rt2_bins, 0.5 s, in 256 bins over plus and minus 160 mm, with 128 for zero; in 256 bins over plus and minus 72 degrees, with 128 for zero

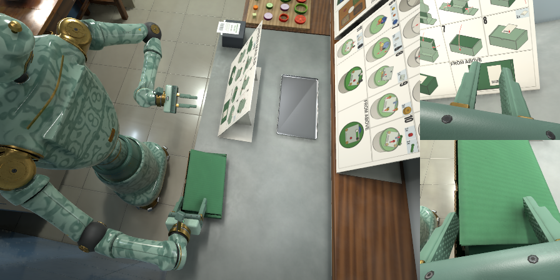R 544 -218 115, 9 82 -56, 97 5 23, 80. L 478 178 144, 99 8 -11, 2 -91 -42, 25. Base. Camera 657 -303 975, -10 36 -93, 99 16 -4

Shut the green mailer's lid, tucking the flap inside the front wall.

0 120 127 120 126 160 127 32 121 220 136 152 132 126 190 128 128 128
